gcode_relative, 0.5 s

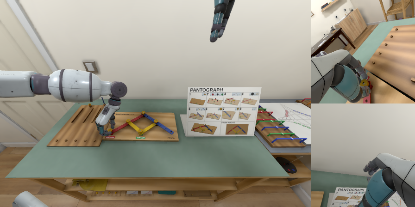R 689 -14 528, 0 0 -100, 99 -11 0, 119, tips 21 -14 152, 30 130 154, 6 130 155. L 473 417 59, 1 0 -100, 99 -15 1, 19, tips 25 -39 153, 33 -81 154, 8 -76 153. Base. Camera 211 30 568, 72 27 -63, 35 -94 0

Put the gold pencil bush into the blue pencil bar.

T2 G91 G1 X0.0 Y0.4 Z26.4 A0.0 B0.0 C0.0 S34.2
T2 M100 (thumb) -2.3 7.4 0.2
T2 M100 (index) -0.1 -1.8 0.0
T2 M100 (middle) 1.0 -8.0 1.1
